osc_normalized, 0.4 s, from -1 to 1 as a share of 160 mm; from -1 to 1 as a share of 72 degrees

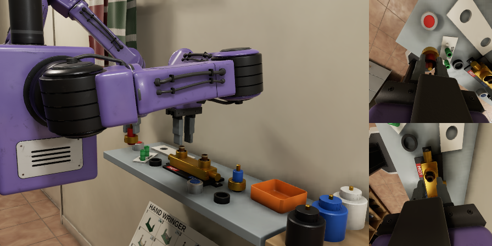R 458 40 93, 0 -1 -100, 99 11 0, 28. L 388 235 90, 0 -1 -100, 55 -84 1, 24. Base. Camera -95 -771 347, 55 81 -21, 83 -56 3

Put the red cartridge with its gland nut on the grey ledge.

[-0.005, 0.008, -0.003, 0.004, -0.004, -0.004, 0.39, -0.014, 0.049, -0.190, 0.000, 0.007, -0.095, 0.69, 0.000, 0.000, 0.000]
